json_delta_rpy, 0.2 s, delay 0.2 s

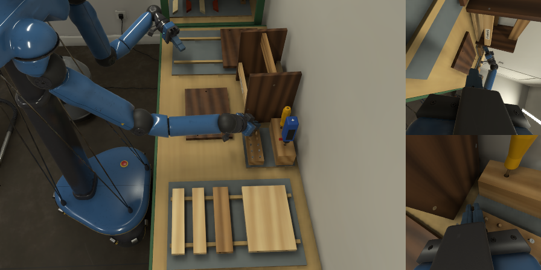R 774 -82 61, 62 45 -64, 58 -81 0, 6. L 459 319 144, 58 -74 -34, 21 -27 94, 0. Base. Camera 526 -1026 1278, 1 59 -80, 100 -2 0

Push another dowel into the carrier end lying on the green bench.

{"right": {"position": {"x": -0.7, "y": -0.1, "z": 10.8}, "grip": 0.00}}
